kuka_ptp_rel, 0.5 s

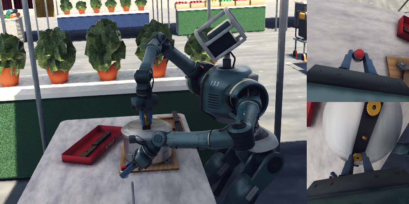R joints 134 1 -127 86 -38 68 136, 436 19 197, -1 0 -100, -97 -23 1, 24. L joints 80 57 -91 102 -123 39 36, 597 220 80, 68 -30 -67, -40 -92 0, 31. Torso joints 260. Base. Camera 888 1583 793, -28 -91 -30, -95 31 -5

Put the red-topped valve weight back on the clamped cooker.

R: PTP_REL {A1 -6.76, A2 3.91, A3 8.84, A4 -0.64, A5 -9.93, A6 5.97, A7 -46.59}
R: GRIP(39.6)
L: PTP_REL {A1 -0.07, A2 0.00, A3 -0.01, A4 -0.02, A5 -0.07, A6 -0.07, A7 0.03}
L: GRIP(0.1)
